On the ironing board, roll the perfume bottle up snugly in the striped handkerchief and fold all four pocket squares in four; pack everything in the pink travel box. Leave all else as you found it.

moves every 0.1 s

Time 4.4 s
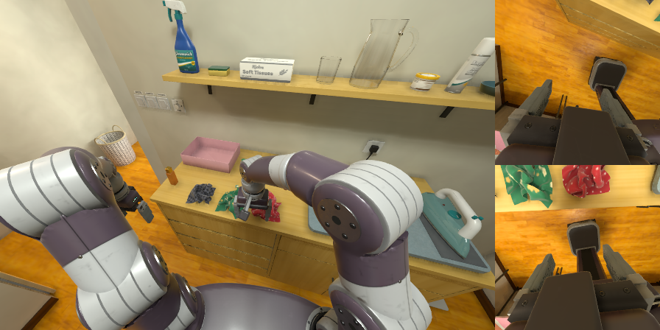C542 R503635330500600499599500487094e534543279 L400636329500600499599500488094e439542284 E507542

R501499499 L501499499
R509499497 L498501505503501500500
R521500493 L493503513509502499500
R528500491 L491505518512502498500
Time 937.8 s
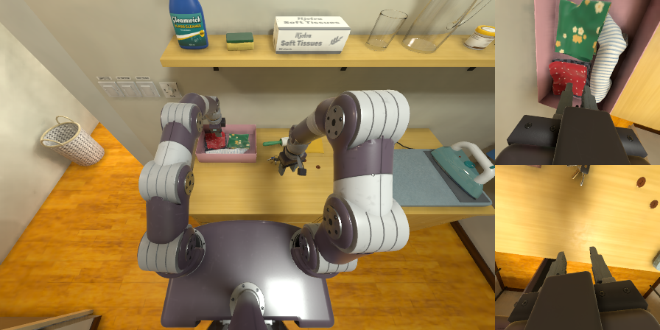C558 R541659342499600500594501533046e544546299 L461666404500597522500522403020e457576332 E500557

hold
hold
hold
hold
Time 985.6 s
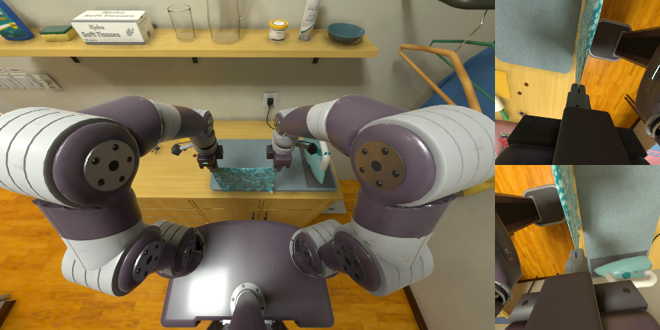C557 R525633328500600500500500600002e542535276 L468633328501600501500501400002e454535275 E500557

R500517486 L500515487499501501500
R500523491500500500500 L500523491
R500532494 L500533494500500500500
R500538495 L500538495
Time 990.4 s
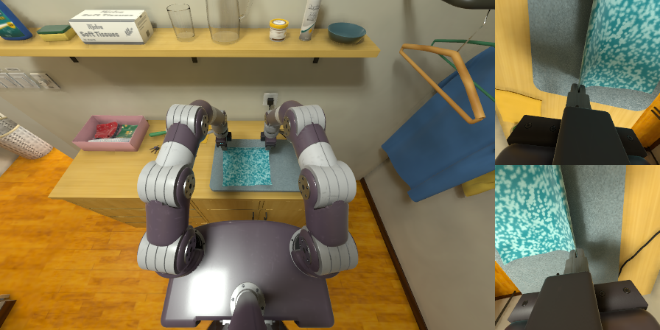C558 R525676387500600508501492600002e535576329 L469676387500600508499508400002e461576329 E500557

R500488481497500500500e501490490 L500488481497500500500e500490489
R501490480497500500500 L500490479497500500500
R501492479496500499500 L501492478496500500500
R501493479496500499500 L501492479496500500500
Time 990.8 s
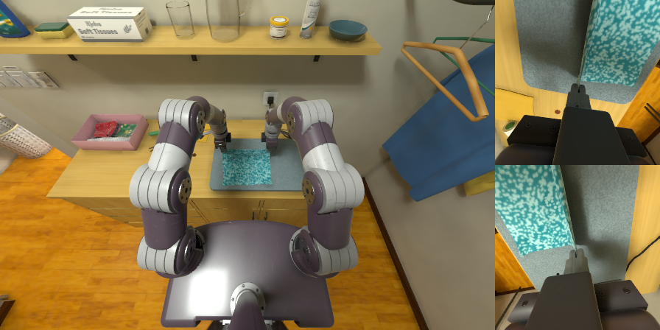C558 R526671379501600504501496600002e535569324 L469671379500600504499504400002e461569325 E500557

R501496479496500500500 L501496478496500500500
R501497479496500500500 L501497478496500500500
R501500478 L501499477
R501503478 L501502477
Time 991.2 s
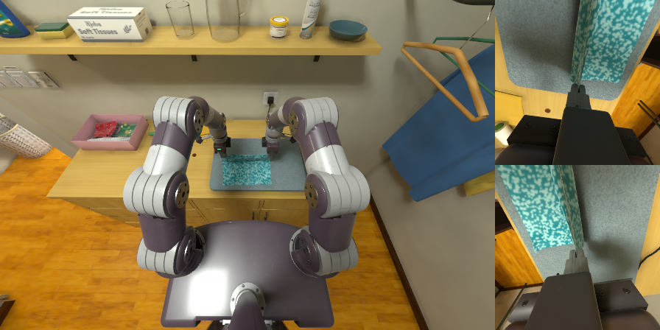C558 R526671370501600500501500600002e535565321 L469671369500600500499500400002e461565321 E500557

R500505478 L501506477
R500507479 L500508478
R500510479 L500510479
R501513480 L501512480
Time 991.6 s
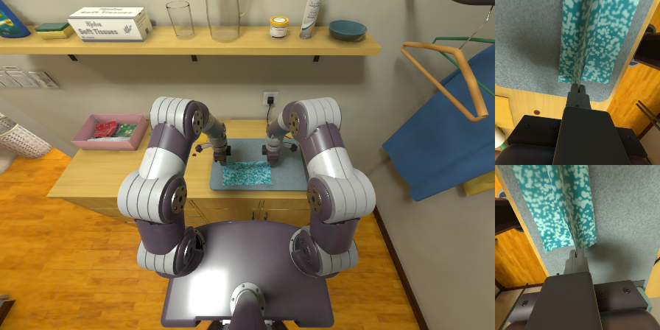C558 R526675362501600500501500600002e535564318 L469675361500600500499500400002e461563318 E500557

R501514482 L501513481
R500514484 L500513483
R500512487 L500513485
R500511488 L500512487
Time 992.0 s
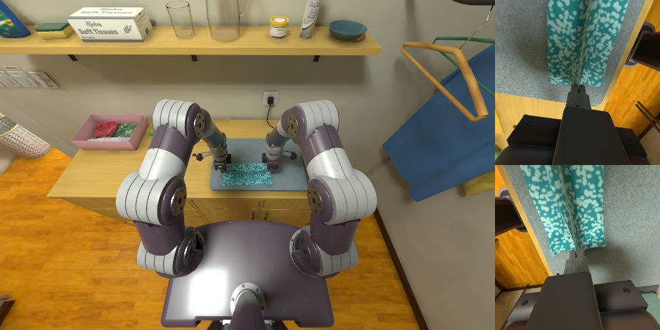C558 R526681356501600500501500600002e534565318 L470681354500600500499500400002e462564318 E500557

R500510490 L500510489
R500509491 L500508491
R500508493 L500508493
R500507495 L500507494
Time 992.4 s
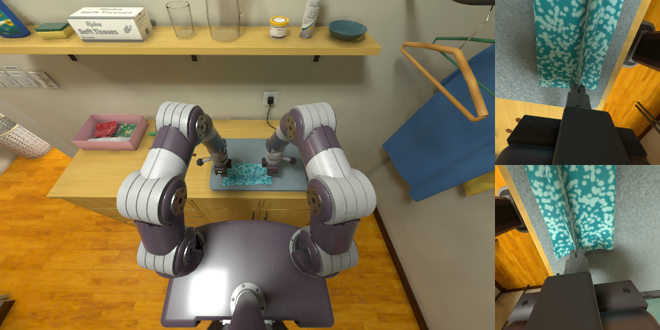C558 R526685353501600500501500600002e534567318 L469685351500600499499499400002e463566318 E500557

R500504497500500501500 L500504497
hold
L500499499
hold
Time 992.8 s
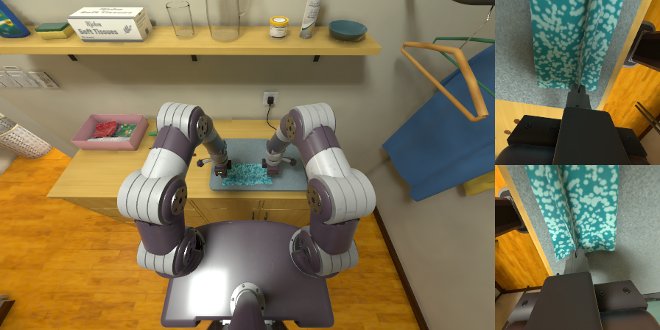C558 R526686352500600500501500600002e534567319 L469686351500600500499500400002e463567318 E500557

R500499498500500500515 L500499498500500501514
R500499496500500500513 L500499496500500501513
R500499493500500500524 L500499493500500500524
R500499492 L500499492
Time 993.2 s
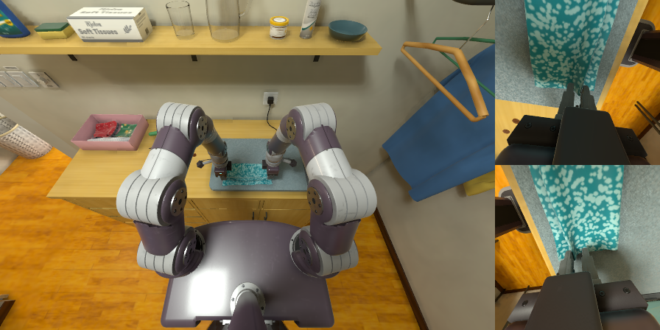C558 R526686350500600500501500600029e534567318 L469686349500600499499499400017e463566318 E500557

R500499492500499500522 L500499492500500500525
R500499491 L500499492
R500499491500500500513 L500499491500500500513
R500500492 L500500491
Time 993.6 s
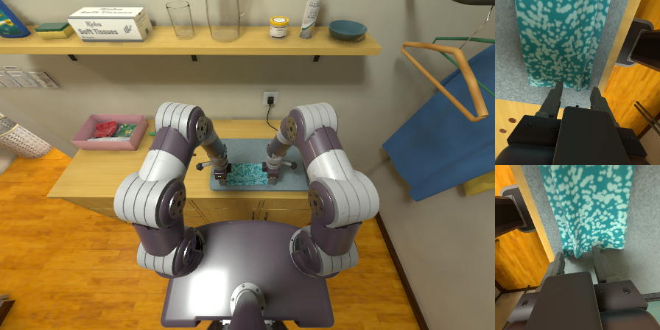C558 R526686347500600500501500600054e534566317 L469685346500600499499499400054e463565317 E500557

R500500492 L500500492
L500499495
hold
R500499499
hold
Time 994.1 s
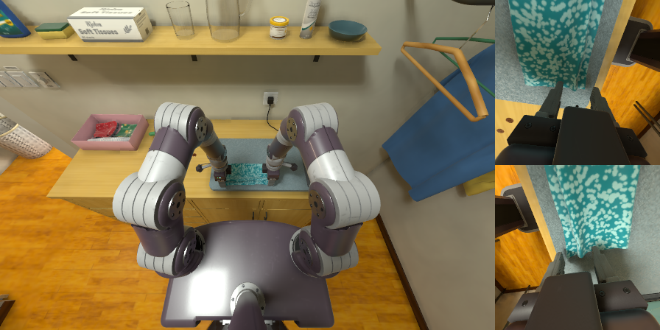C558 R526686346500600500501500600054e534565316 L469686344500600499499499400054e463565316 E500557

hold
R499499498 L500499498
R499498496 L501498495
R498498494 L501498494
R498498493 L501498493
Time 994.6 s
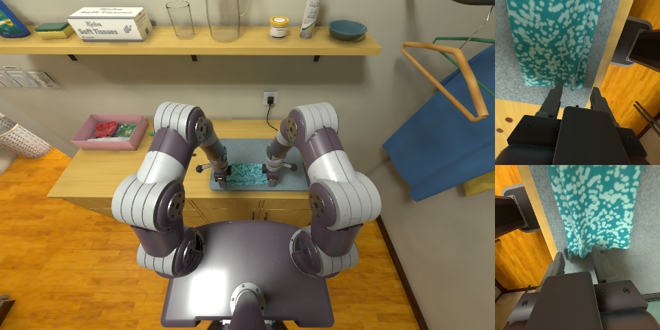C558 R526685345500600500501500600054e533565315 L470685343500600500499500400054e463564315 E500557

R498498494 L501498493
R498498494499500500500 L501498493
R498498494 L501498493499500500500
R498498494 L501499493
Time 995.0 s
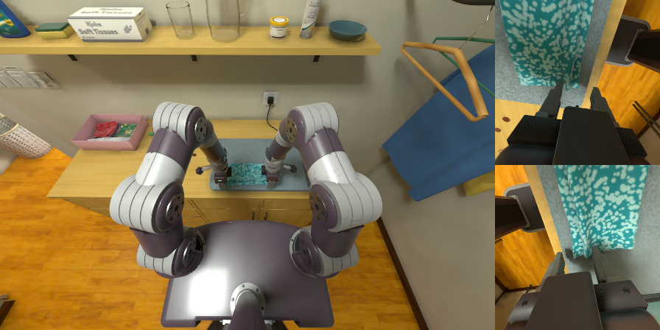C558 R525685342500600499501501600054e533564315 L470685340500600499499499400054e464563314 E500557

R499498493499500500500 L501499494
R499499493 L501499494499500499500
R499500495 L500500495
R499502497 L500502496
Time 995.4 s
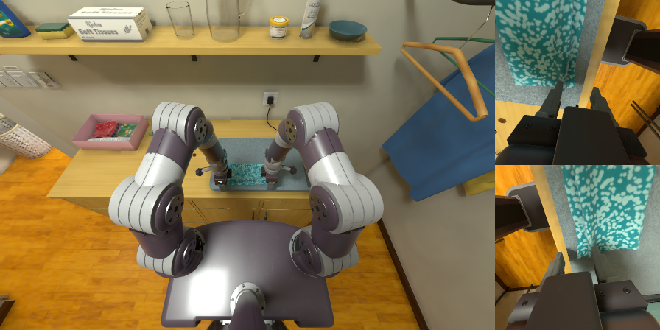C558 R525685340500600498501502600054e532564314 L470685338500600498499498400054e464563314 E500557

R500503498 L500504497
R500504498 L500505498
R500504499 L500505499
R500504501 L500504500
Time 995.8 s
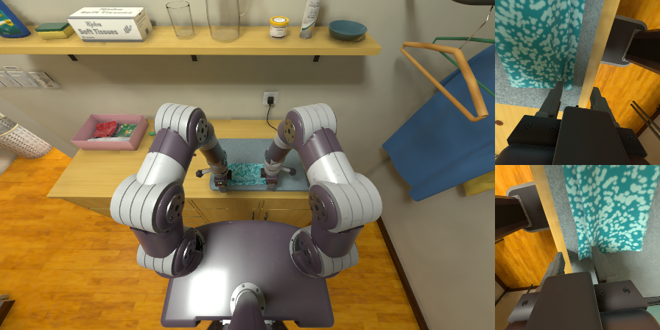C558 R524686340500600498501502600054e532565315 L470687338500600497499497400054e464564315 E500557

R500504502 L500503502
R500503503 L500502503
R500503503 L500502502
R500503502 L500503501
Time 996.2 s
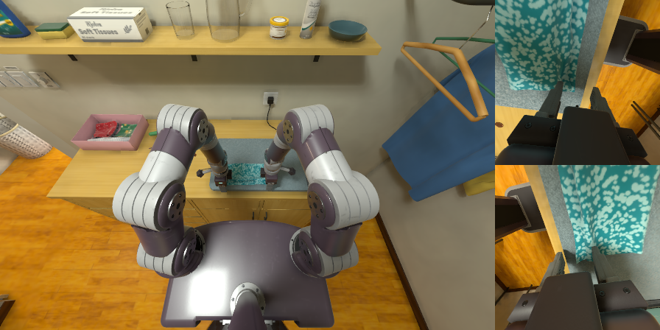C558 R524688341500600498501502600054e532567316 L470688339500600497499497400054e464566316 E500557

R500503501 L500503501
R500502501 L500502501
R500501500 L500501500
hold
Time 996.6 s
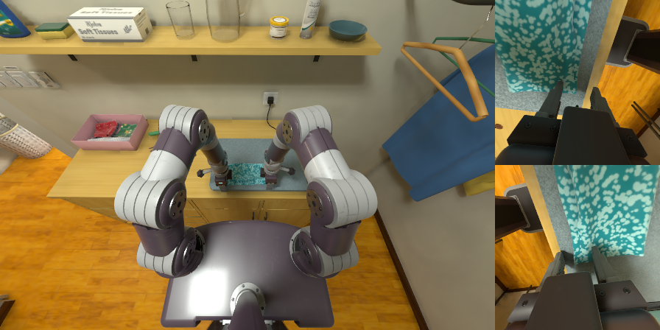C558 R524690342500600498501502600054e532568317 L470690339500600498499498400054e464567317 E500557

hold
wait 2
R500500499 L500500500
hold
R500501499 L500500499
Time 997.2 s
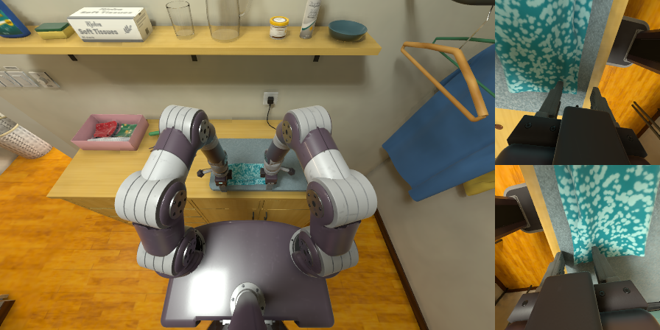C558 R524690342500600498501502600054e531568317 L470690340500600498499498400054e464567317 E500557

R500500498 L500500498
R500500496 L500501497
R500500495 L500500497
R500500495 L500500497
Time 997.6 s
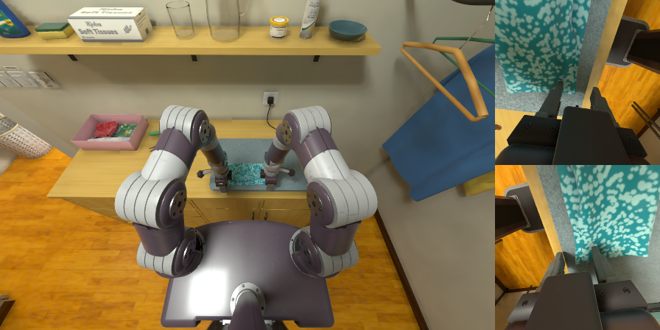C558 R524690341500600498501502600054e531568317 L470690339500600498499498400054e464567317 E500557

R500500495 L500500497
R500500495 L500500497
R500500495 L500500497
R500500495 L500500497
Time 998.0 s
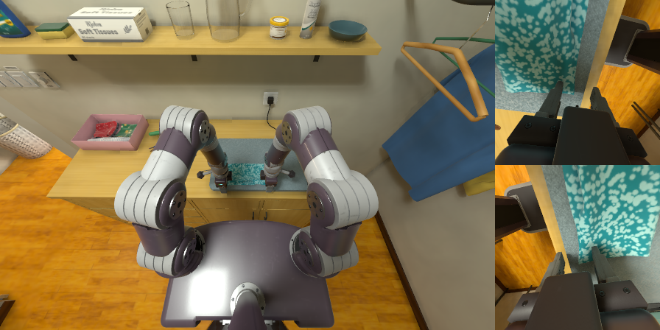C558 R524690339500600498501502600054e531568316 L470691338500600498499498400054e464567317 E500557

R500500495 L500500497
hold
hold
hold
R501499499499500500500
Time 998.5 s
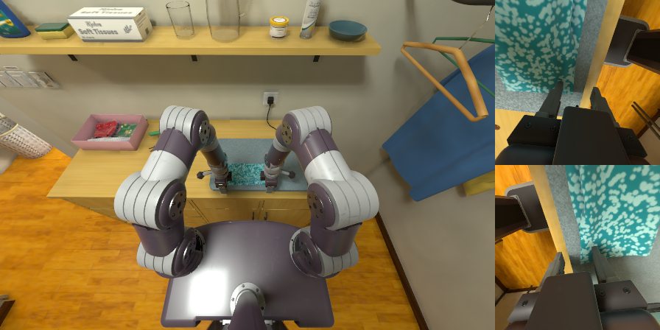C558 R524690339500600498501502600054e531568316 L470691338500600498499498400054e464567317 E500557

R501495499 L500495499
R500490499 L500490499499500501500
R500487500 L500488500
R500488501499501500496 L500488499
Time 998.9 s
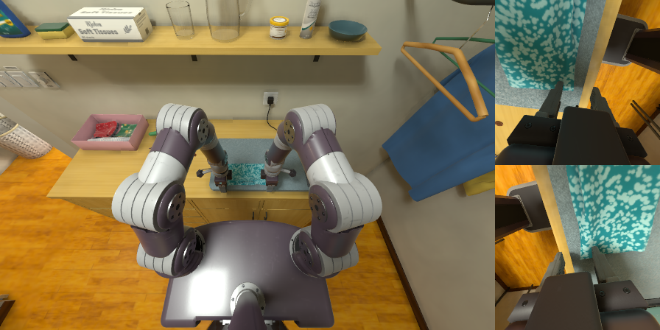C558 R525687339500600497501503600054e532565315 L470687338500600497499497400054e464565315 E500557

R500491501499507500500 L500488500
R500492502500514500500 L498487502
R501493503501517500500 L496487502501500500500
R501493503501517500500 L494486501
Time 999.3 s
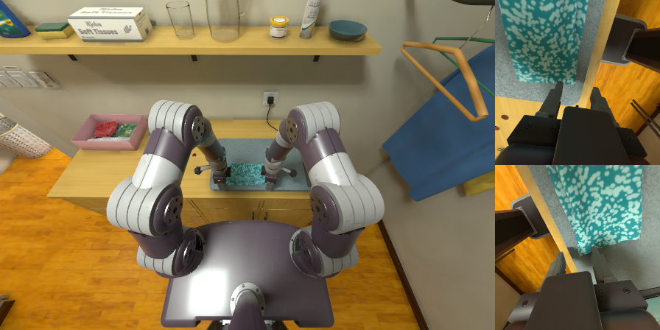C558 R525684340500600498521502598050e532563313 L469682339500600498499498400054e463561312 E500557

R501494503501517500500 L493487501
R502494504500518500500 L492487502
R502494506500518500500 L490487502501500500500
R502495506501517499500 L488488503
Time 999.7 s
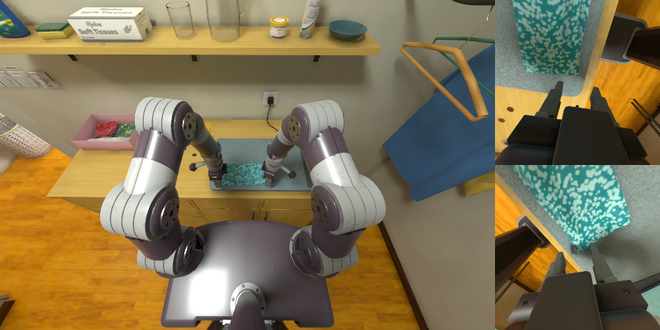C558 R525681342499600498545502589050e534562313 L465676340500600499499499400054e460557310 E500557

R501496506501517499500 L488489503
R501497506501517500500 L487490503
R501498506501517500500 L487492503
R501498506501517500496 L487494503501500501500
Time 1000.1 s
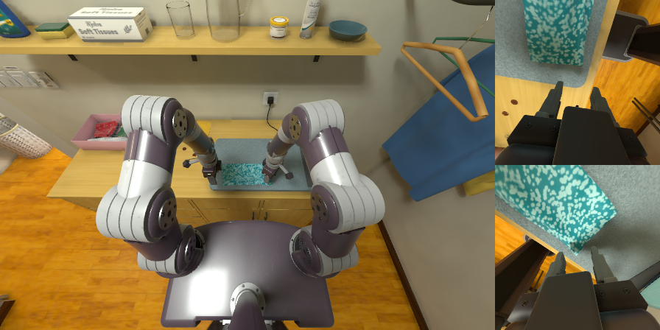C558 R526680345500600499567501575048e534561314 L460673342500600499499499400054e456555308 E500557

R501498505500518500500 L486495504
R500499505500518500500 L485495504
R499500506500517500500 L483496504
R499501506500517500500 L481497505
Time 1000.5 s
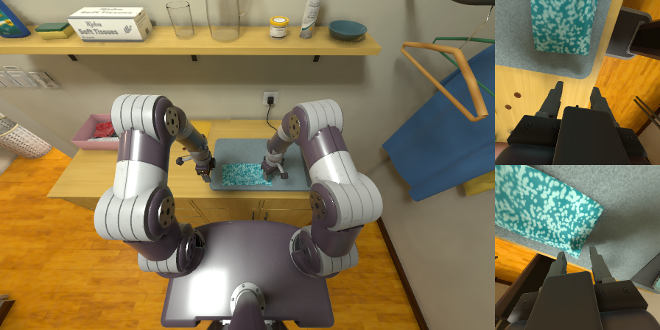C558 R526680348500600499584501554046e534562315 L453671344500600500499500400054e453554308 E500557

R499501505500517500500 L479497506
R499501506500517500500 L478497506
R498502506500517500500 L477497507
R498503506501517500500 L475497508
